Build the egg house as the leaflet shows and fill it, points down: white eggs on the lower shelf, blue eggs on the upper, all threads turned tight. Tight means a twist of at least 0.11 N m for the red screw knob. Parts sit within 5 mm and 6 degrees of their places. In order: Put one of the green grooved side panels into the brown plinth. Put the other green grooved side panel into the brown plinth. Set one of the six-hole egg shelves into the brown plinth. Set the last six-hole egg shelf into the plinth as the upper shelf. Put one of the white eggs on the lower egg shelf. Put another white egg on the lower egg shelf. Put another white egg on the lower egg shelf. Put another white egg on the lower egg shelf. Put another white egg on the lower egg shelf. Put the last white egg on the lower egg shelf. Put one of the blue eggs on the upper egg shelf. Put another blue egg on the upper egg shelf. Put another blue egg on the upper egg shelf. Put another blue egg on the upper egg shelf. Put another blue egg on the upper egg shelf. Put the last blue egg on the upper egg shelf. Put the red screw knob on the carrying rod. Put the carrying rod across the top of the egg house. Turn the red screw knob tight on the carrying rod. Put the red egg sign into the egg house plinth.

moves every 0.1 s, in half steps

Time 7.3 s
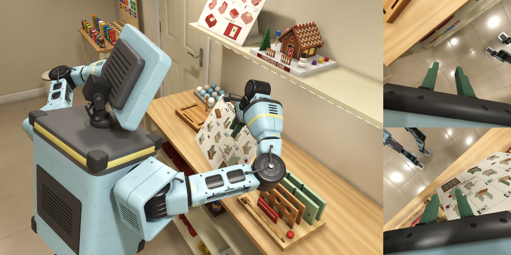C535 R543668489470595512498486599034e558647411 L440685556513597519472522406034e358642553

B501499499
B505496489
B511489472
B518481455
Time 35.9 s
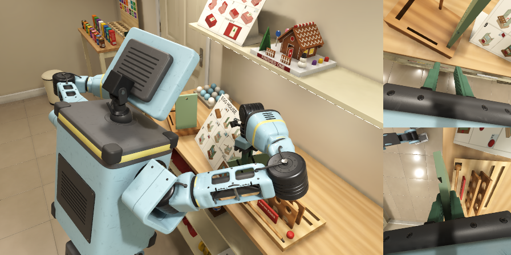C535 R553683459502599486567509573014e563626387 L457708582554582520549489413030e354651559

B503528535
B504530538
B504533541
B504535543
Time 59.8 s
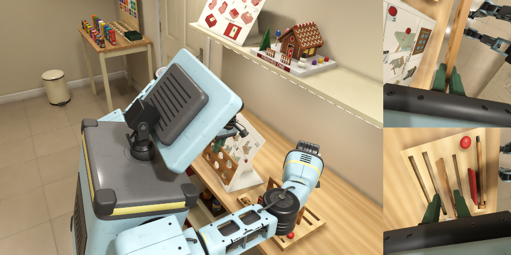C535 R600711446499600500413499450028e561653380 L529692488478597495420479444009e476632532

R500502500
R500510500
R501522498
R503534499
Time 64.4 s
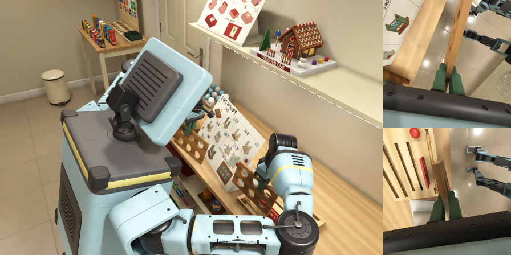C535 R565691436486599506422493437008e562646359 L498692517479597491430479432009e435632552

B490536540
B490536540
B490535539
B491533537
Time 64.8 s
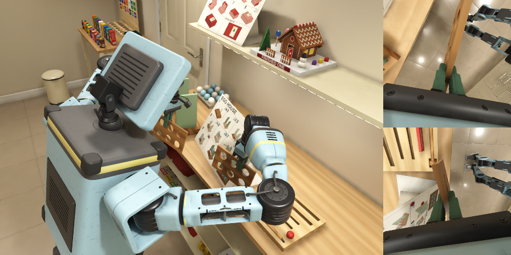C535 R547691465485599504432493427008e556646385 L470692536481597488440479423009e406632562

R500498497502500501500 B492531534
B492528531
B493524527
B494520523
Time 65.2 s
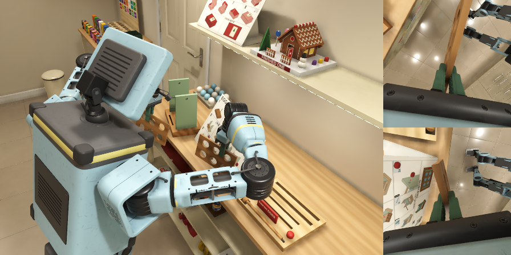C535 R532691484484599503439493421008e549646405 L448692547482597486448479417009e382632566

B496516518
B497512512
B498507507
hold
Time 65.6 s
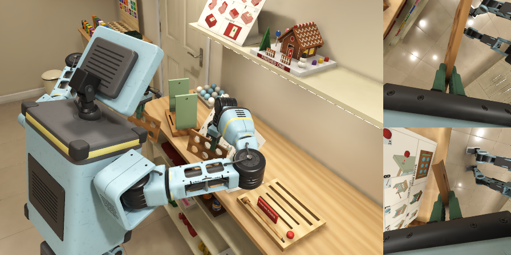C535 R525691491484599503443493418008e545646413 L438692552483597485452479415009e372632568

hold
hold
hold
hold
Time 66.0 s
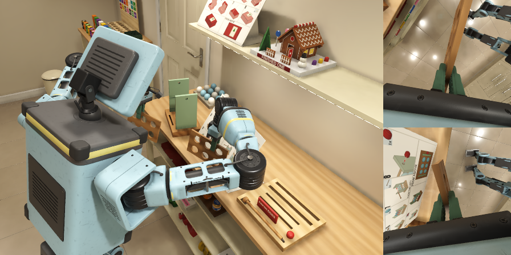C535 R525691491484599503443493418008e545646413 L439692551483597486452479415009e372632568

hold
R500500500
hold
hold
hold
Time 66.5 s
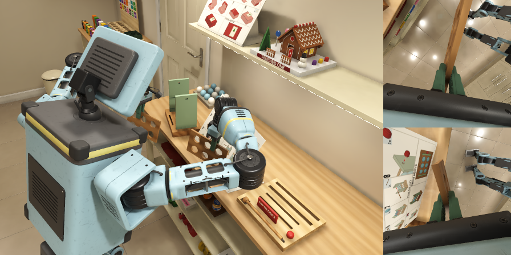C535 R525691491484599503443493418008e545646413 L438692551483597486452479415009e372632568

L497508514506498492500
L491518531513496482500
L483530555523494470500
L478540573531490460500
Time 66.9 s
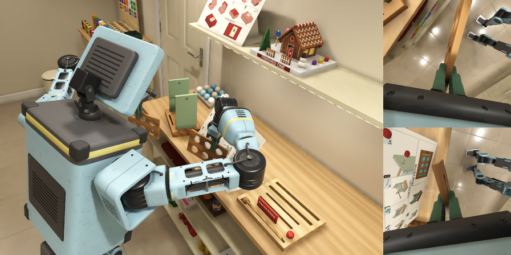C535 R525691491484599503443493418008e545646413 L436697560500600499453499412009e363635568

L475544581534488454500
L475542581535490453500
L478538576538494453500
L481532567538498453500
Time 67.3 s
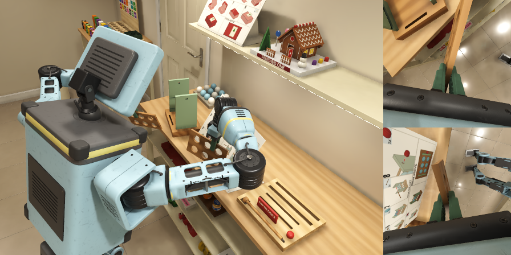C535 R525691491484599503443493418008e545646413 L430707577533590527466539414009e339645564

L486524555537502454500
L490518545537508457500
L495512530535512461500
L498508518532514464500
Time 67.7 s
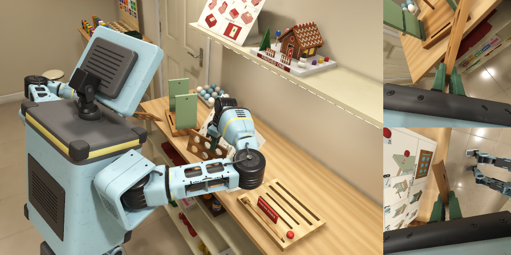C535 R525691491484599503443493418008e545646413 L428710586560566546478569431009e323654556

L500504511528516468500
L500502508523514475500
L500500506522512479500
L501500504520512481500
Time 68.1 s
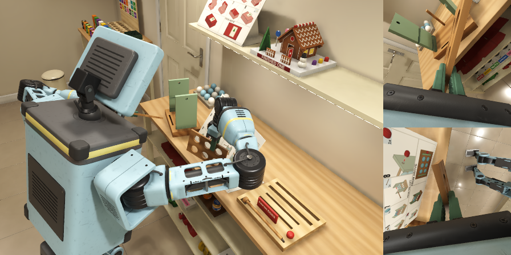C535 R525691491484599503443493418008e545646413 L428711587575544549485584447009e317657551

L504500507520514484500
L505502514520514486500
L507504519520516489500
L508504520520518492500
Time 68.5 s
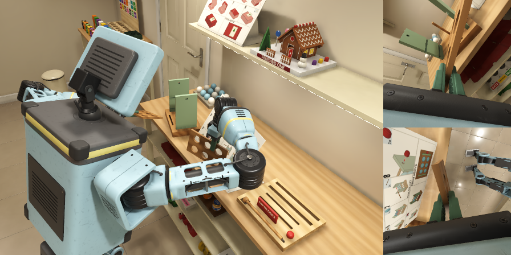C535 R525691491484599503443493418008e545646413 L429711590583531546488591460009e317658551

L511506523518516496500
L511506526514516500500
L512506527513516505500
L512506530513514505500
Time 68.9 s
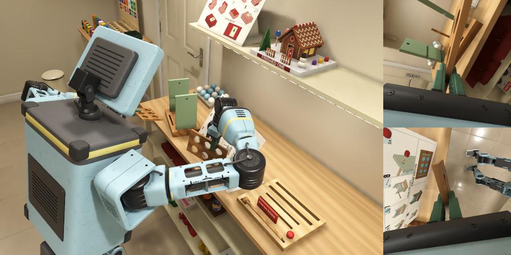C535 R525691491484599503443493418008e545646413 L432713596589527537482595474009e320660554

L512506530513514505500
L513510531513516507500
L516510534511514509500
L520512536510514510500
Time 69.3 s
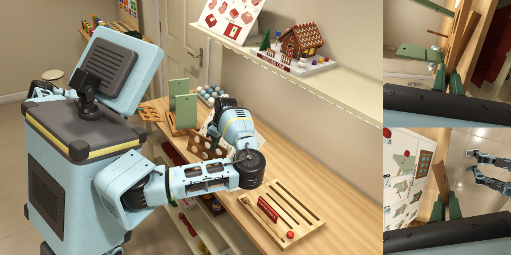C535 R525691491484599503443493418008e545646413 L435715603591529530475596483009e325661557

L522510535510514510500
L532514528508510509500
L545522521504506504500
L546522514
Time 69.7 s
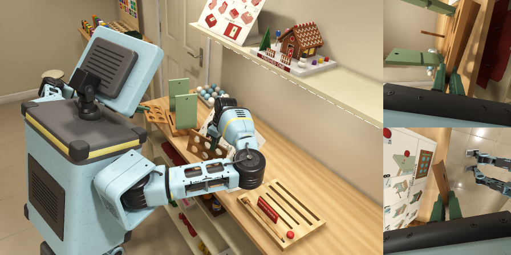C535 R525691491484599503443493418008e545646413 L443720610591533524468594491009e336660563

L535516508
L520506503
L506502500
hold
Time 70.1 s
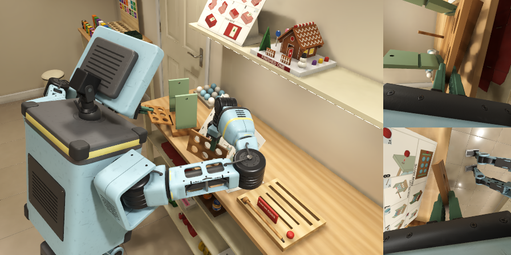C535 R525691491484599503443493418008e545646413 L447721610591533524468594491009e341662565

hold
L507502502501502499500
L515504505
L521506505501502499500
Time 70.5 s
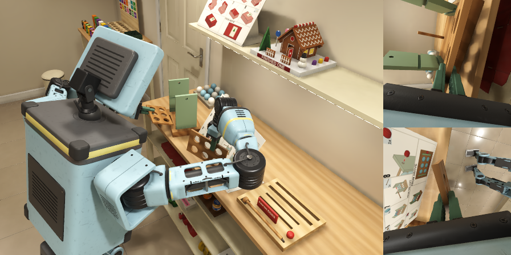C535 R525691491484599503443493418008e545646413 L449722611592532523469595492009e343662565

L524506505501502499500
L521506505501502499500
L515504505500502500500
L513502502500502500500
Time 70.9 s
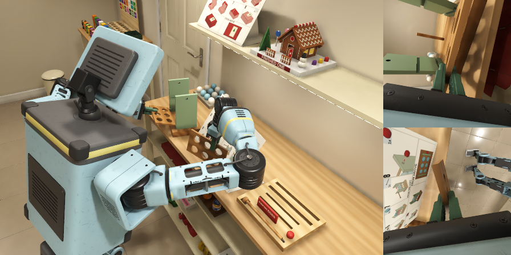C535 R525691491484599503443493418008e545646413 L453723612592532521469595493009e347663567

L513500505
L510498507
L505498509
hold
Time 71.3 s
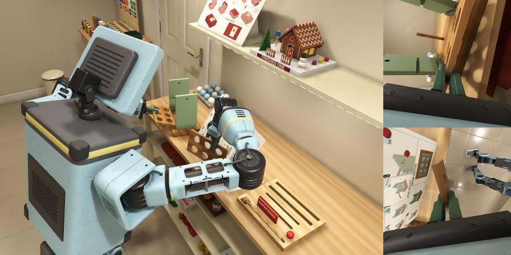C535 R525691491484599503443493418008e545646413 L454723613592532521469595494009e350662567

L504498502501496499500
L506494500
L507492499500498494500
L507500499502498487500
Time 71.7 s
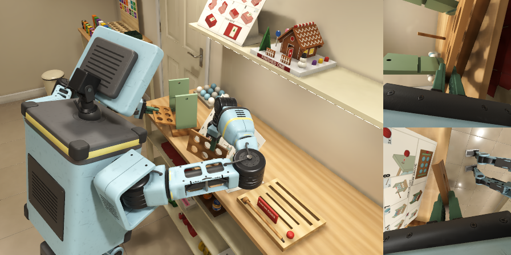C535 R525691491484599503443493418008e545646413 L454723613593530522471595494009e349663567

L507512499505500479500
L506518500506500475500
L506518500505500476500
L506516500503500477500
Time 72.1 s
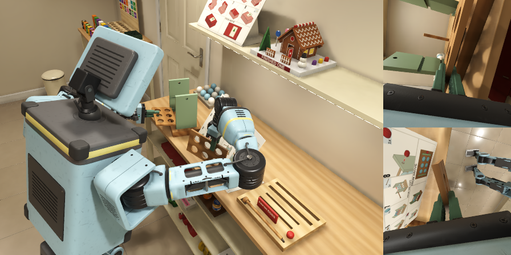C535 R525691491484599503443493418008e545646413 L456726613597512523488599498009e351673566

L506514500503500480500
L503508500503500489500
hold
hold
